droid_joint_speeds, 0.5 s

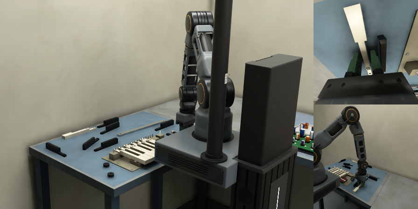R joints 35 38 129 1 12 -36, 330 -191 19, 1 0 -100, 0 100 0, 26. Torso joints 589. Base. Camera -786 1279 735, 63 -71 -30, -75 -67 2

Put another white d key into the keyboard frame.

[-0.01, 0.02, -0.01, -0.08, 0.00, 0.09, 1.00, 0.000, 0.000, 0.000, 0.000]
